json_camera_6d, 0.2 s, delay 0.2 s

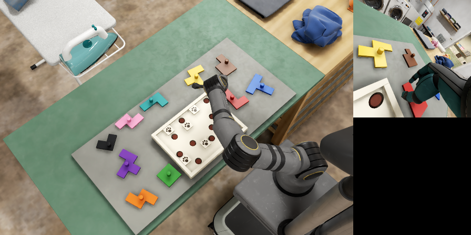R 173 -111 1468, 3 47 88, 45 -80 40, 15, tips 13 20 104, 13 59 106, 5 37 61. Base. Camera 1323, -3 -46 -89
{"arm": {"position": [0.173, -0.111, 1.468], "rotation": [-0.894, -0.382, 0.235, 0.447, -0.798, 0.404], "gripper": 0.015, "thumb": [0.013, 0.020, 0.104], "index": [0.013, 0.059, 0.106], "middle": [0.005, 0.037, 0.061]}, "base": [0.000, 0.000, 0.000]}

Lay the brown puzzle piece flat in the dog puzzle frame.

{"arm": {"position": [0.205, -0.224, 1.523], "rotation": [-0.804, -0.518, 0.291, 0.594, -0.721, 0.357], "gripper": 0.015, "thumb": [0.013, 0.020, 0.104], "index": [0.013, 0.059, 0.106], "middle": [0.005, 0.037, 0.062]}, "base": [0.000, 0.000, 0.000]}
